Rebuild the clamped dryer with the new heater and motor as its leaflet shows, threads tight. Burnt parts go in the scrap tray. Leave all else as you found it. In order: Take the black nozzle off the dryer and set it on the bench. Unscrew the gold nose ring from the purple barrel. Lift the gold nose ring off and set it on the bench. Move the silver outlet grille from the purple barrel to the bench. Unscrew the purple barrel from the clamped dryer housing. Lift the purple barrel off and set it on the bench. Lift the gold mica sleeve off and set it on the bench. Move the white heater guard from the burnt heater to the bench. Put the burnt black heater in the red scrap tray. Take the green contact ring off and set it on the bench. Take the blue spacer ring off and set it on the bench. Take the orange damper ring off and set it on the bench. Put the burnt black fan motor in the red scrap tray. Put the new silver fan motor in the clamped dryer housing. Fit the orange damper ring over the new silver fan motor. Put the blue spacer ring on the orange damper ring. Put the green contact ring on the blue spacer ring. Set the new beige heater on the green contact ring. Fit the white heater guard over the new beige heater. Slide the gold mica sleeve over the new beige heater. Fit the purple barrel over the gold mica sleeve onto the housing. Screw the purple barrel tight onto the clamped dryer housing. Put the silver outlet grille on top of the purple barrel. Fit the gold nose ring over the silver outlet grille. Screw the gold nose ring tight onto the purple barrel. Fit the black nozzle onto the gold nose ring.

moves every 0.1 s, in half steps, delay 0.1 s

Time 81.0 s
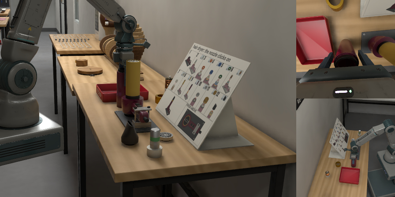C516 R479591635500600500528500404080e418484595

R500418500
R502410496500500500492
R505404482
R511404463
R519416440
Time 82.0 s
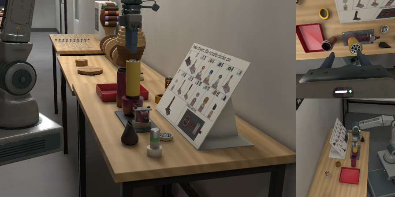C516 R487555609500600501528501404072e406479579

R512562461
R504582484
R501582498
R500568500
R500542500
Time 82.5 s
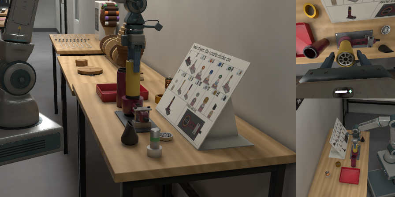C516 R489573602500600500528500404072e410480580

R500518500
hold
hold
R500500500500500500476
hold
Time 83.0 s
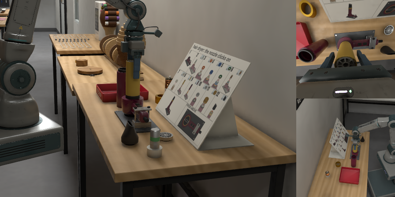C516 R489577602500600500528500404072e412480581

hold
hold
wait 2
R500470500
R500442500
R498424499
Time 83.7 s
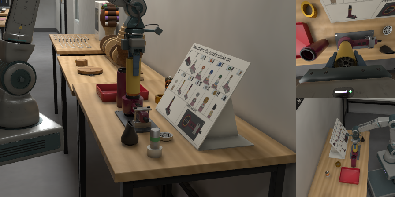C516 R489571602500600500528500404052e410480580

R500418500
R500416500
R500416500
R502416501
R504420502
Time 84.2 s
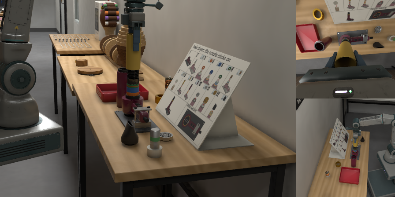C516 R489550602500600500528500404052e406479577

R505436512
R509458525
R518490551
R524520570
R526550575
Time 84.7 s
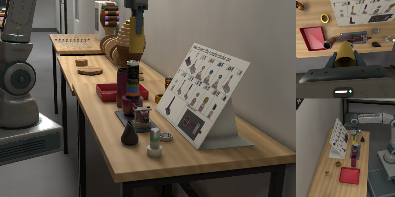C516 R492539610500600500529500404052e408479579

R524568570
R522580560
R519586553
R515592544
R512596536
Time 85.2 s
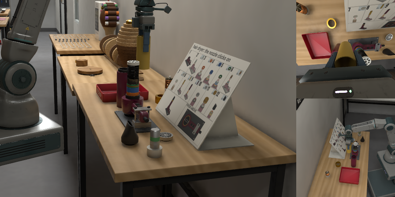C516 R498560627500600500528500404052e418483590

R510598528e528520540
R508600523
R505600516
R504596509
R502580505
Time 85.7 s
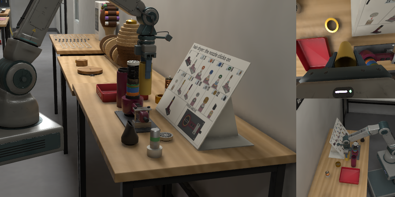C516 R500587633500600500528500404052e427489600

R499560502
R500536500
R500518500
hold
hold
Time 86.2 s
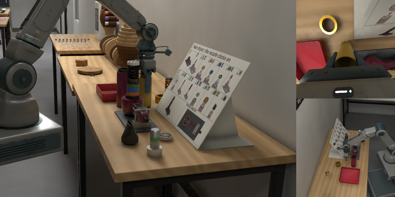C516 R500599634500600500528500404052e432493604

R500500500500500500520
hold
hold
hold
R501496498
R501470498
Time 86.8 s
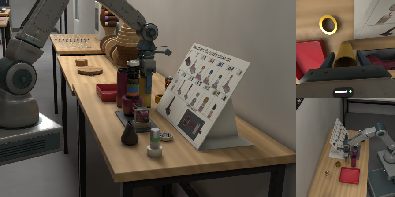C516 R500599634500600500528500404072e432493604

R500440500
R498418499
R499408497500500500492
R496400486
R490398472
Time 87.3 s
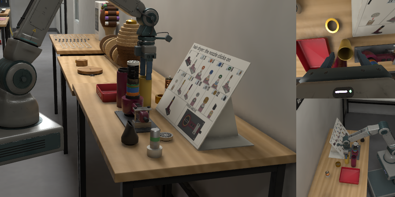C516 R500582634500600500528500404063e427489599

R483406452
R477422433
R469442413
R465462404
R467490410
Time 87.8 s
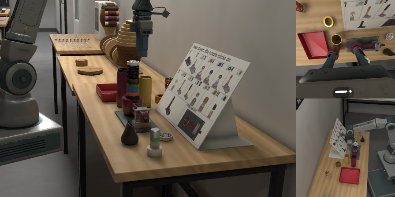C516 R495560619501600501529500404064e415482586

R473514424
R484532453
R493538478
R498528495
R500514500
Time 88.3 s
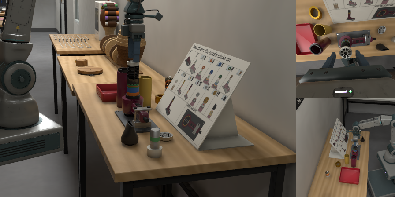C516 R489563602500600500528500404064e408479579

hold
hold
R500500500500500500475
hold
hold
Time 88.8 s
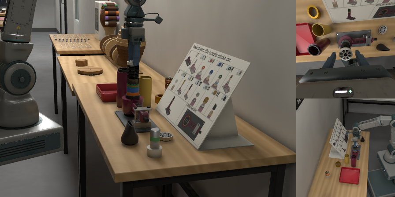C516 R489565602500600500528500404050e408479579

hold
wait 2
R500476500
R499452497
R492454482
R484474462
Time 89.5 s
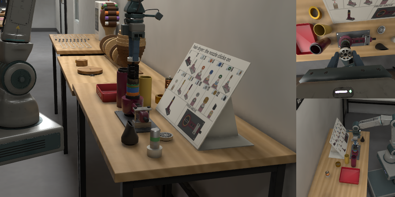C516 R489559601501600500529500404043e406479577

R475498437
R467520417
R463540412
R466554416
R468568424
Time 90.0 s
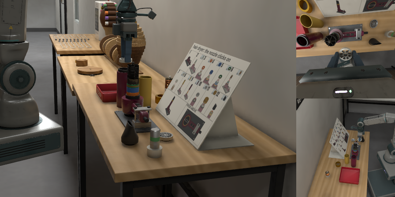C516 R482561584501600501528500404043e399478570

R472576430
R476584439
R480590448
R483596459
R486600467
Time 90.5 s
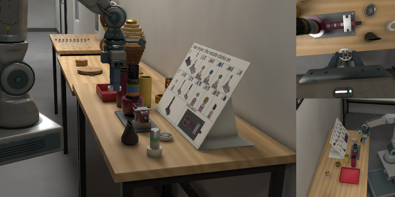C516 R475583566500600500528500404043e400478569

R490602476
R494600486
R498584492
R499562497
R498538499
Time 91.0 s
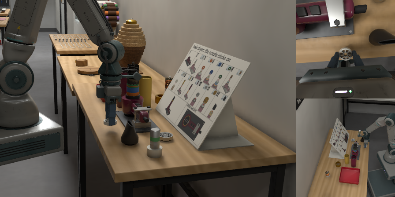C516 R473609561500600500528500404043e420482576

R500518500
R500506500
hold
hold
R500500500500500500521
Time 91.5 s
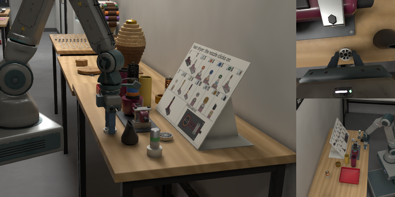C516 R473615560501600500528500404043e425484577

hold
hold
hold
R500482500
R499452502
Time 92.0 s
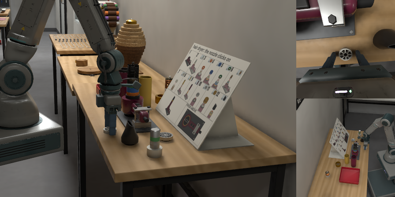C516 R473615560500600500528500404064e425484577

R500424504
R504404509
R509394516
R512392524
R515396535
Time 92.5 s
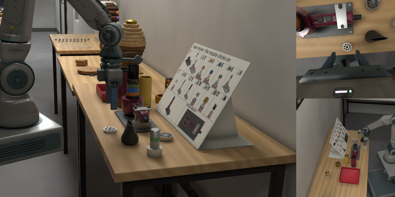C516 R474591563501600500528500404064e406478572

R518402546
R523408558
R529414568
R534426577
R535438587
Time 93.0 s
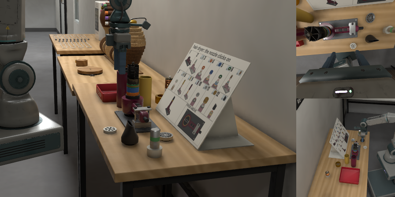C516 R479565578501600500528500404064e396477568

R537456592
R539478593
R533506579
R520534552
R510562524
